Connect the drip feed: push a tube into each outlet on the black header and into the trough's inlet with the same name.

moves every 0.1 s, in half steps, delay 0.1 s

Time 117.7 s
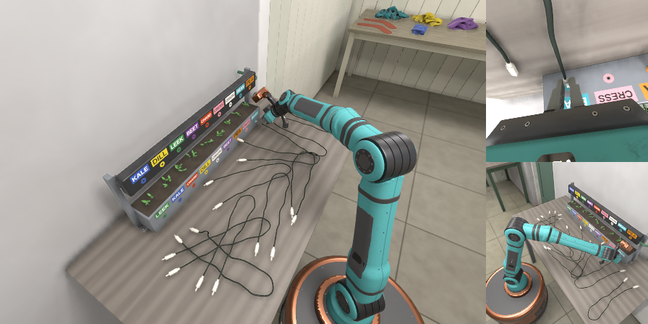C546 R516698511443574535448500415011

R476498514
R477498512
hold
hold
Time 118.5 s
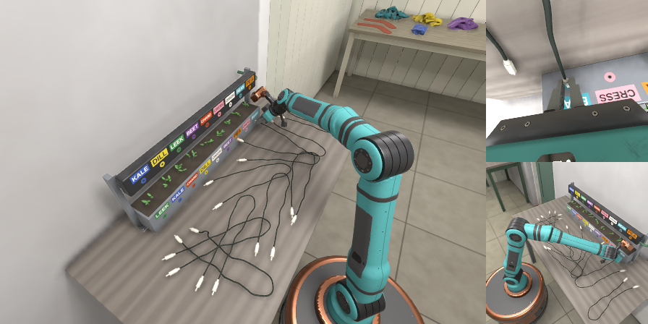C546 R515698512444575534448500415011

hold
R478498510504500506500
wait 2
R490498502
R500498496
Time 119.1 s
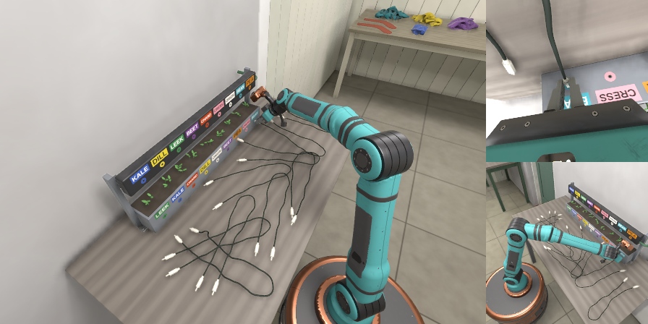C546 R514698512444576534448500415011

R501498494
hold
hold
R498496495499498502517
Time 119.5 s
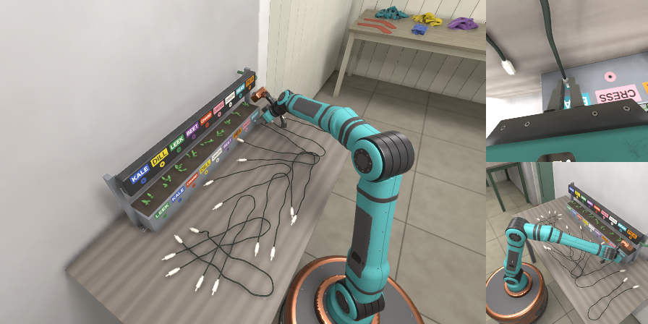C546 R514698512443574536447500415011

R498494495
hold
R502492495
R508490492500500500500
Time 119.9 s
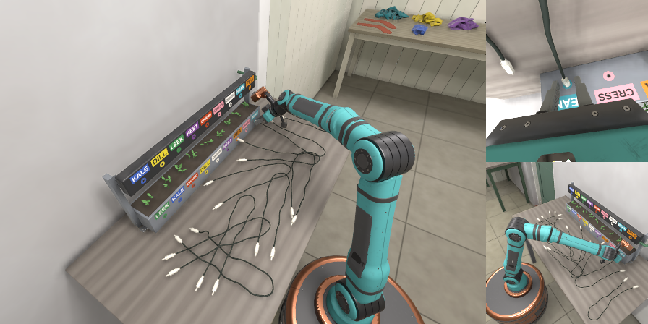C546 R514698512442573535448500415028

R516484488
R530472483
R546462479501502498500
R567454486499502497500
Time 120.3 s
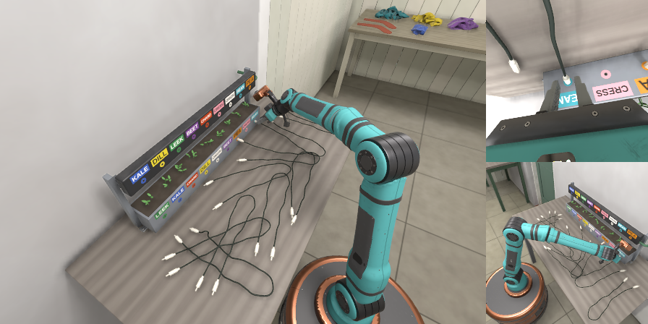C546 R519694510442574535448500415028

R586452499496502494500
R599460524495500491500
R607470545494500489500
R604486566492498488500
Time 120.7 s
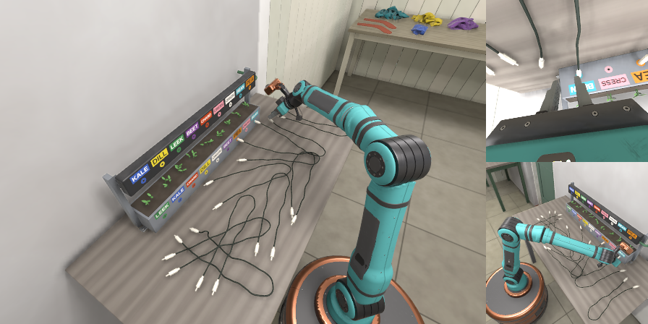C546 R534687512445576534447500415028

R597502578491498485500
R579522579493500486500
R561536571494500489500
R537544549496502494500
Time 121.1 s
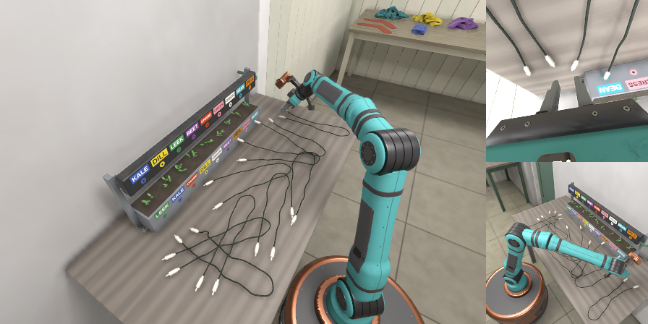C546 R551689527452583530448500415028

R520542529498502495500
R506532511
R501520503
hold
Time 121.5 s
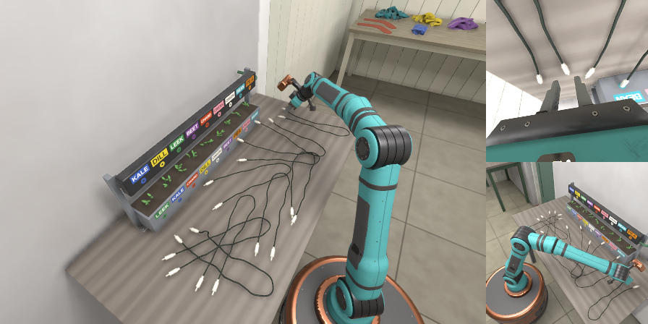C546 R554696531454584529447500415028

hold
hold
R496504498503500503500
R494514499504500506500
R490526502506500511500
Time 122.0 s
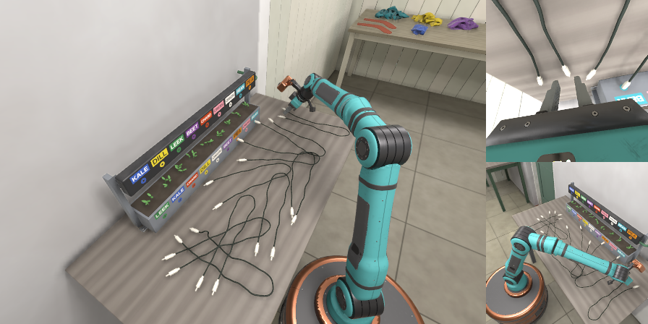C546 R554697531453583530447500415028

R489534506509502515500
R488538508509502515500
R489536506508502512500
R492526503
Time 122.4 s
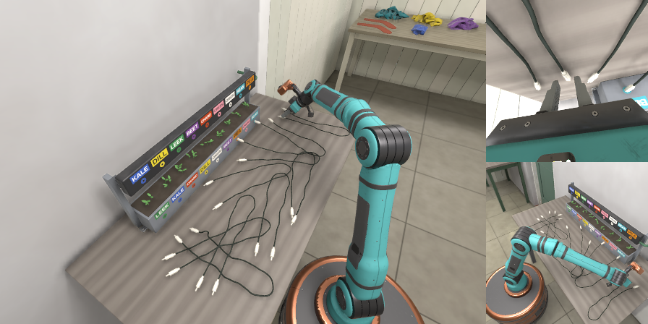C546 R552703533447578534446500416028

R495516502503500503500
hold
hold
hold
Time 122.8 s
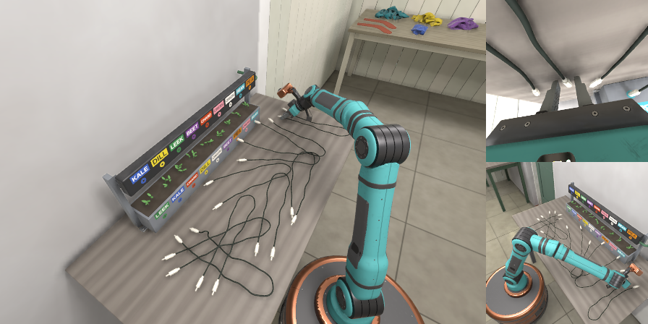C546 R551706533445576535446500416028

R499498497500500500472
hold
hold
hold
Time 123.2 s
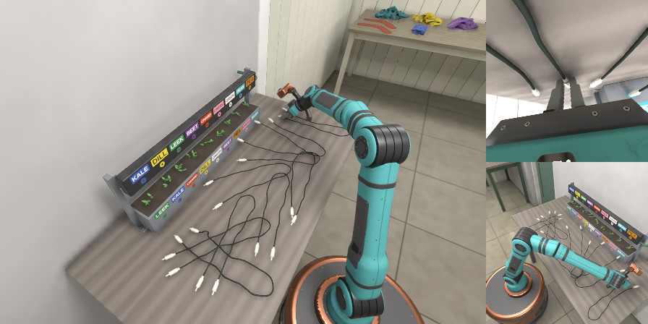C546 R551706533445576535446500416012

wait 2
R501488498
R500474496
R494454489
R484444477
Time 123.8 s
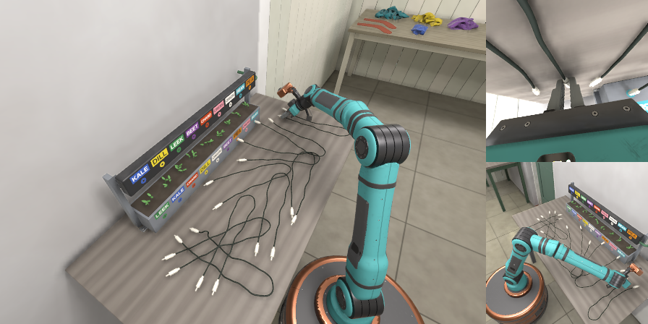C546 R551704533445576535446500416012

R467446455
R450458434502498501500
R434474412
R425486399501500503500
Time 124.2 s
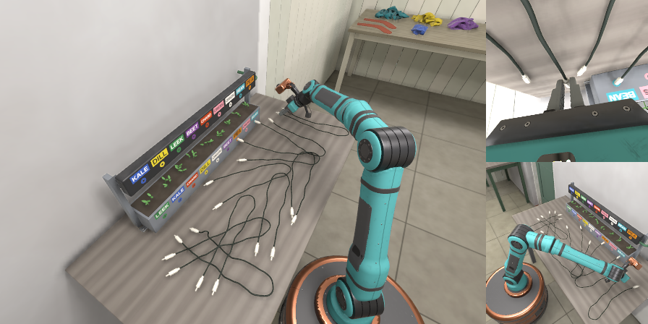C546 R544696525445576535447500415012

R420494390501500503500
R418498389
R420498390
R418498394501500503500
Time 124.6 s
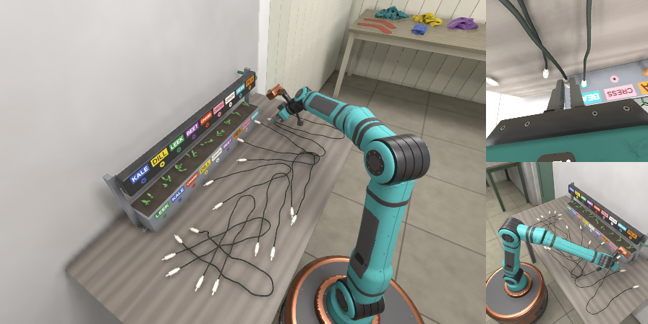C546 R532695509444575536446500416012

R421500406
R423504427
R431508458
R440512487
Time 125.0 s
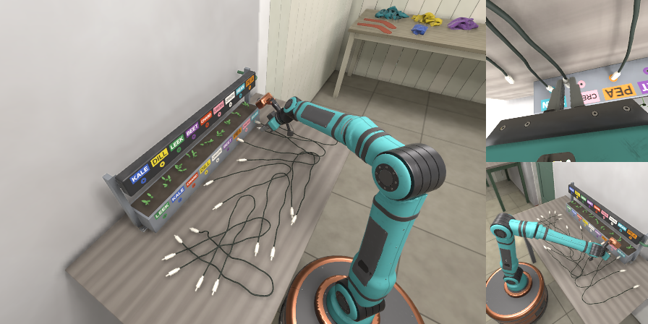C546 R516695491443574536446500416012

R454512506
R466508511
R479502508
R489500506
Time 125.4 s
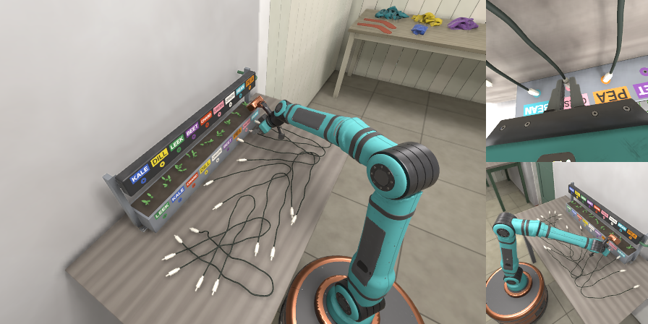C546 R508698491443574536446500416012

R495498502502500501500
hold
hold
hold
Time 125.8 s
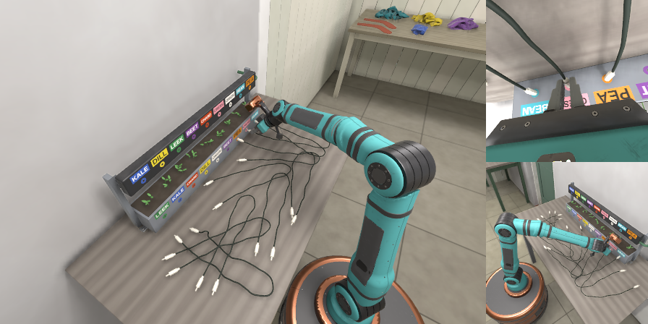C546 R507698492443574536446500416012

hold
R499500497498502499500
R496502498497504497500
R493502501
R489500504
R487498505500502500500
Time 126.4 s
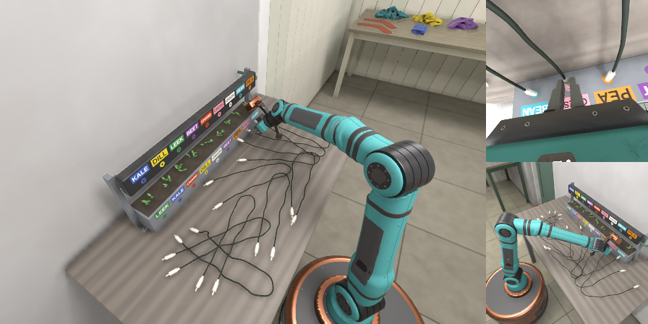C546 R506698492445575536445500417012

R483498508
R482498507
R478498510
R477498512
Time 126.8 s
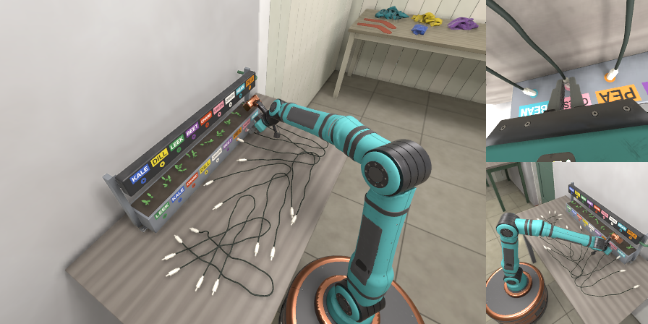C546 R505698494446576536444500417012

R474498515
R474498515
hold
hold
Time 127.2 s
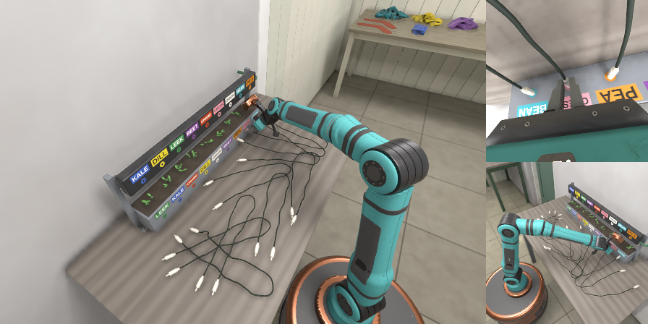C546 R504698494447577535445499417012

hold
hold
R490500502
R502500495
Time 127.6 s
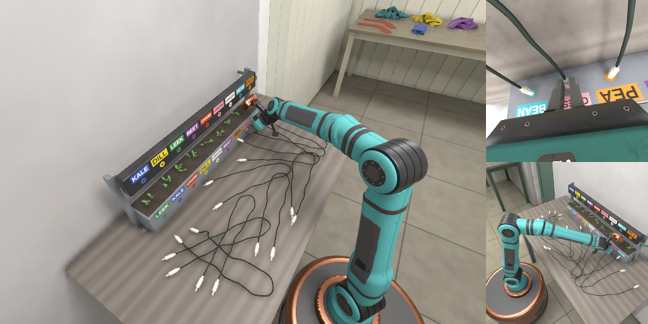C546 R504698494447577535444500417011

R503498493
R503498493
hold
hold
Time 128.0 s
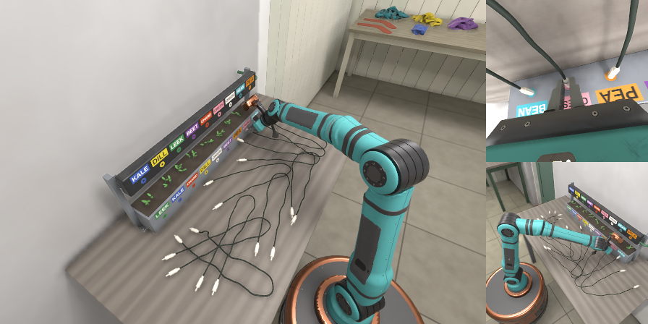C546 R504698494445575537444500417011

R501496494500498500517
hold
R502494495
R503494497
